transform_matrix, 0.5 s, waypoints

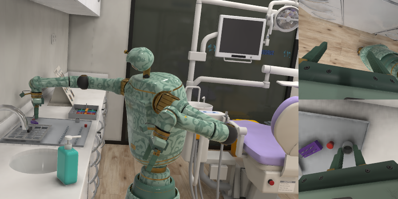R 593 -535 33, -1 0 -100, -4 -100 0, 28. L 304 444 82, 32 -12 -94, -34 -94 0, 110. Base. Camera 924 1568 600, -46 -86 -19, -89 46 9
right matrix: 0.999 -0.039 -0.010 0.593 -0.039 -0.999 0.001 -0.535 -0.010 0.000 -1.000 0.033; gripper: 0.028
left matrix: 0.884 -0.342 0.319 0.304 -0.322 -0.940 -0.116 0.444 0.340 -0.001 -0.941 0.082; gripper: 0.110
base: 0.000 0.000 0.000

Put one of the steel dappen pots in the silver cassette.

right matrix: 0.999 -0.039 -0.009 0.542 -0.039 -0.999 0.001 -0.559 -0.009 -0.001 -1.000 0.095; gripper: 0.000
left matrix: 0.884 -0.344 0.315 0.304 -0.325 -0.939 -0.113 0.445 0.335 -0.002 -0.942 0.081
base: 0.000 0.000 0.001
